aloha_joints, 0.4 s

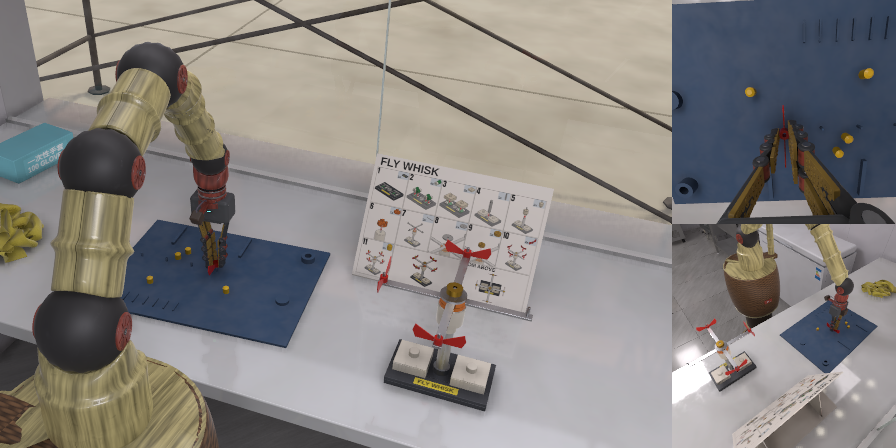R joints -14 35 31 75 0 38 8, 659 161 47, 0 0 -100, -12 99 0, 13. Torso joints 261. Base. Camera -560 -587 1094, 78 29 -55, 37 -93 4
[-0.250, 0.615, 0.543, 1.313, -0.003, 0.660, 0.132, 0.10, 0.261, 0.000, 0.000, 0.000]

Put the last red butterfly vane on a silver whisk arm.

[-0.210, 0.470, 0.505, 1.383, -0.001, 0.777, 0.091, 0.06, 0.262, 0.000, 0.000, 0.000]
